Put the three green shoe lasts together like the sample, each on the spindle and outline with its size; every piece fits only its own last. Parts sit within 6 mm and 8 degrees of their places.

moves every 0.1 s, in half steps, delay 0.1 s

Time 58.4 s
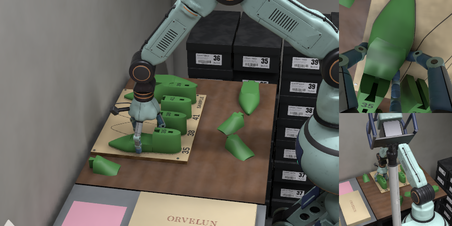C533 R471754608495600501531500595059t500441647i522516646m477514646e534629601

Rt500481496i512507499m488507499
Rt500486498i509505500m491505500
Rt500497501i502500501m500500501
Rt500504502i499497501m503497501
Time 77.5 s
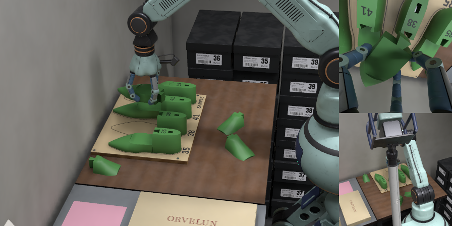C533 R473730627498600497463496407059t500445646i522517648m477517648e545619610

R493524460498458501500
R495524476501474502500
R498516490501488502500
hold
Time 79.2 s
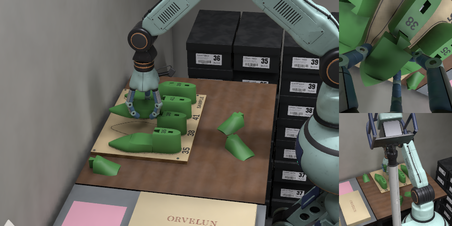C533 R472738620496600496491496401059t500445646i522517648m477517648e541622608

hold
hold
hold
R500510500
R500524500
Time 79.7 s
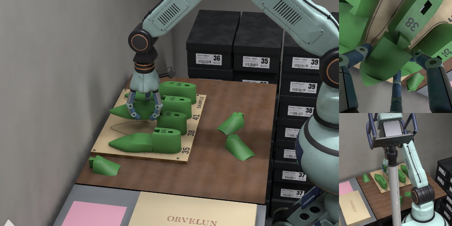C533 R472739620496600496491496401059t500445646i522517648m477517648e541622608

R499532498
R499536498
R500538500
R500538500
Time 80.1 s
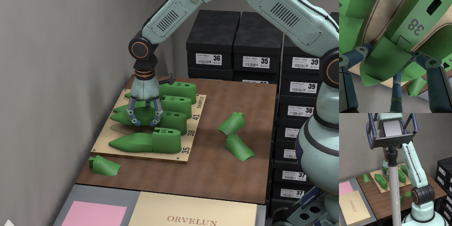C533 R472746620496600496491496401059t500445646i522517648m477517648e538625608

R500532500
R500522500
R500514500
R500506500
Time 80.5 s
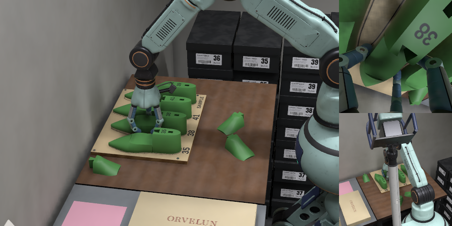C533 R472753620496600496491496401059t500445646i521517648m477517648e535629609

hold
hold
Rt500493500i514508500m486508500
Rt500490500i513508500
Rt500487499i513507500m485508500
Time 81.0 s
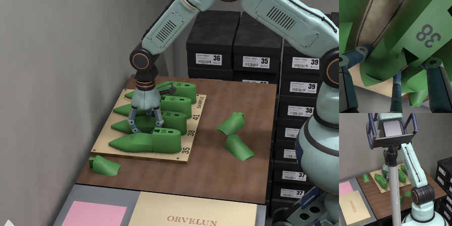C533 R472754620496600496491496400060t500444646i522518648m476518648e535630609

R500502500t500493499i514508499m486508499
Rt500503500i506501499m495501499
Rt500508501i502498499m499498499
Rt500507501m502496500
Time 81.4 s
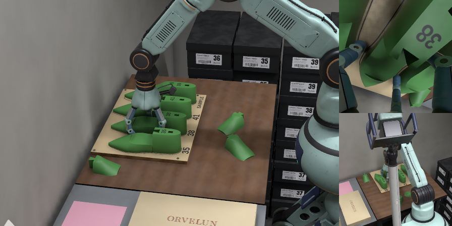C533 R472754620496600496491496400092t500434646i539527648m459527647e535630609

Ri498497500m502497500
Rt500502500i499498500
hold
hold
R501472502
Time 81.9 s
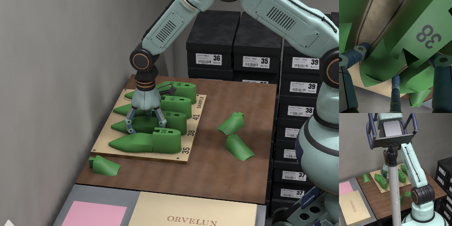C533 R472754620496600496491496400082t500441647i537523647m461523647e535630609

R498444501
R485424484501502502500
R470420463501504502500
R448438435501506504500
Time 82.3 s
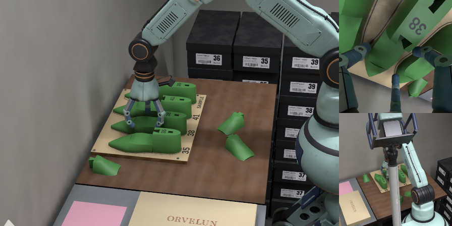C533 R471744619495600496490496401082t500442646i537522647m461523647e539625607

R431464414503510503500
R422486402504510505500
R421500400503510507500
R422512402503510507500
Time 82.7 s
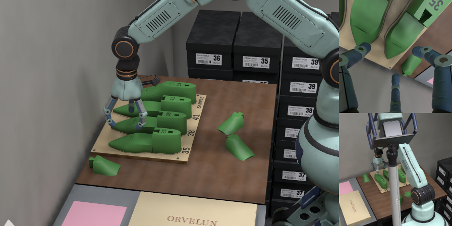C533 R457734602492600499484498401082t500442646i537522647m461523647e536626598

R423522404502510506500
R431536414502508506500
R446546431502506506500
R466546458501504504500
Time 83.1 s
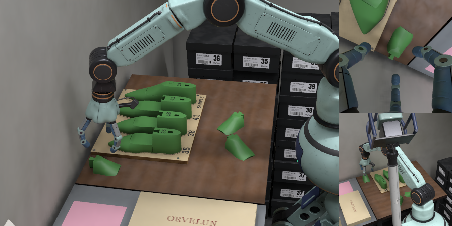C533 R441739581488599502477500403082t500442646i537522647m461523647e527640588

R483540479501502504500
R493524494
hold
hold
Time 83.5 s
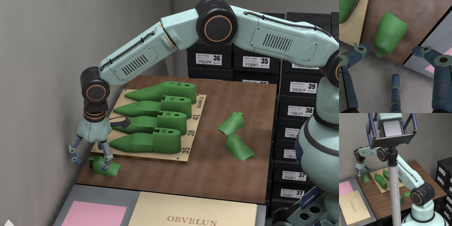C533 R436747575487599504475500403082t500442646i537522647m461523647e523649584

hold
Rt500489500i487492500m513492500
Ri492495503m508495503
Ri492495503m508495503
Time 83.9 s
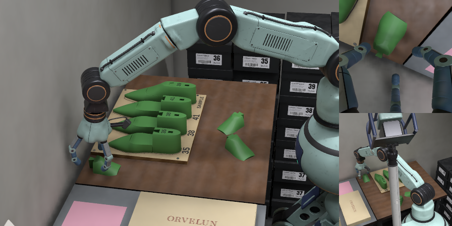C533 R436747575486599504475500403080t500440647i535521647m463521647e523648584

Ri491494502m509495502
Ri488492500m512493500
Ri486492498m513492498
Ri485492496m514492497
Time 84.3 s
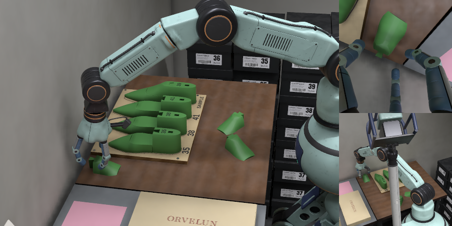C533 R436747575486599504475500403067t500431647i523513650m475514650e523648584

Rm512493497
Ri494496498
hold
hold
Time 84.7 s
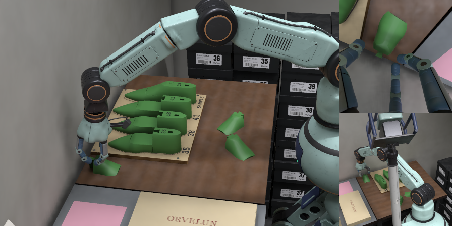C533 R436747575486599504475500403047t500431647i510506647m489507647e523648584

R503516501
R505532502
R503540501
R500538500
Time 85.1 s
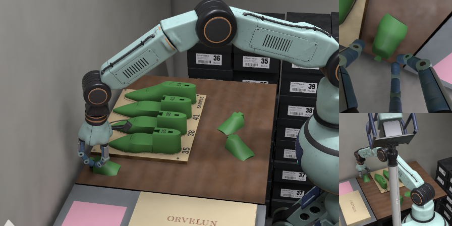C533 R436750575486599504475500403043t500431647i509505647m491505647e522650584

R501532502
R501522504
hold
R500504500
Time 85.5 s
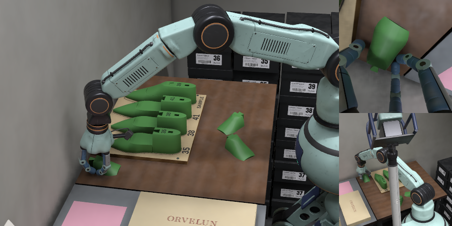C533 R437757576486599504475500403043t500431647i509505647m491505647e521653584

hold
R500500500
Rt500511500
Rt500526500
hold
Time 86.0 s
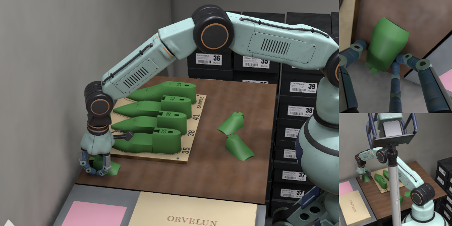C533 R437758576486599504475500403039t500437647i509505647m491505647e521654584

Rt500524499
Rt500531495i500494499m500496499
Rt500534493i499489498m500492499
Rt500534492i499482496m501486497
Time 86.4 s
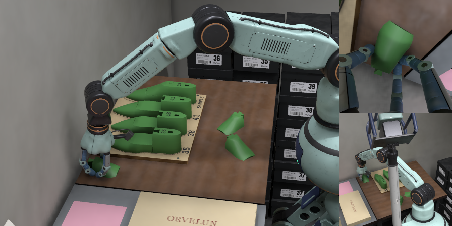C533 R437757576486599504475500403037t500450647i509513648m491511648e521653584

Rt500534491i496479494m502480495
Ri493477492m505479493
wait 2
R500478500
R500448500
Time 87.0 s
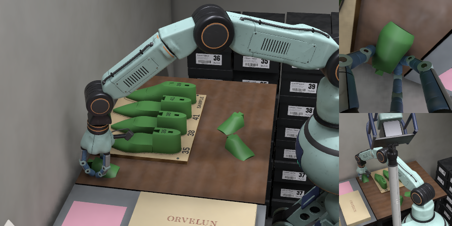C533 R437757576486599503475500403037t500451647i508513648m491512648e521653584

R501414502500506500500
R506398504499514498500
R515402511499536498500
R525422520500558500500
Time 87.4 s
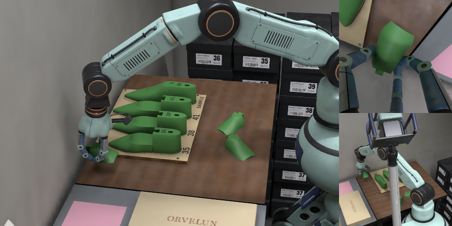C533 R437740576486599504470500405036t500451647i508513648m491512648e525644584

R529442523500568500500
R531458524500572500500
R531468524500572500500
R531474524499572498500
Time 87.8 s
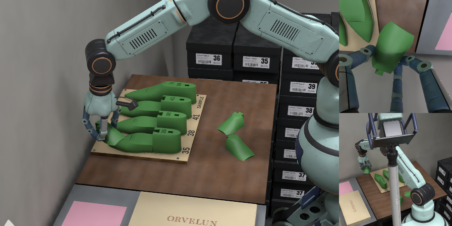C533 R443727581489599509429499429036t500451647i508513648m491512648e530633586

R529480525499572498500
R529482523502570499500
R529484523502572499500
R529486525500572500500
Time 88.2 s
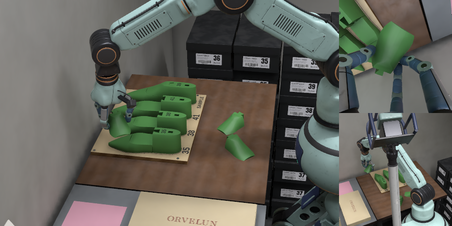C533 R450722586495599513403499477036t500451647i508513648m491512648e534629587

R529490525500570500500
R529492523500570500500
R529494525500572500500
R531494524502572499500
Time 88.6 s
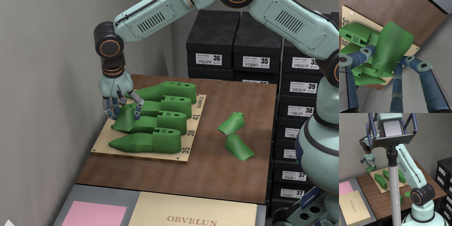C533 R457719592502599513405498531036t500451647i508513648m491512648e536626590

R529496523502570499500
R529498525500570500500
R530498527500572500500
R532500526501572497500
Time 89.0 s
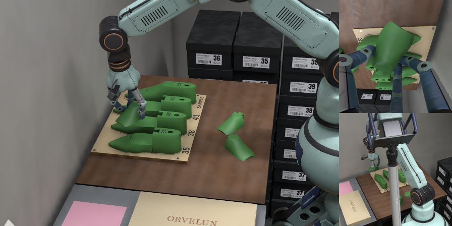C533 R464719597509599511434498575036t500451647i508513648m491512648e538623593

R531502524501572497500
R529506523500570500500
R529510525500572500500
R529518525502568499500
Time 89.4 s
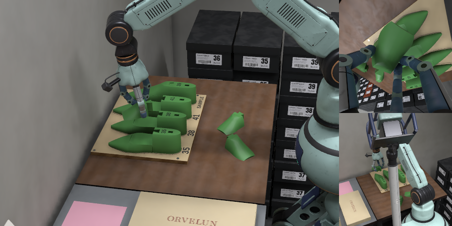C533 R470719602514599504483498599036t500451647i508513648m491512648e541621597

R520544518502548499500
R510568509500524500500
R503566501500508500500
R502548499
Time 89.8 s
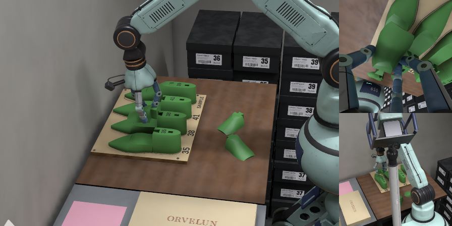C533 R475729606515599499520498598036t500451647i508513648m491512648e540622600

R500524500
hold
R500500500
hold
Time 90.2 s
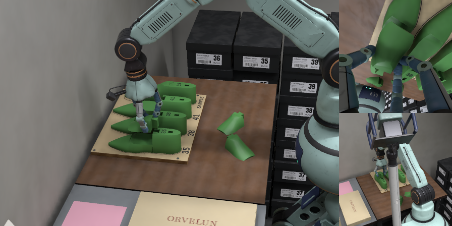C533 R475735606515599500520497598036t500451647i508513648m491512648e537625600

hold
R501504497503500501500
R502508495503498503500
R503510497
R500508500501500502500
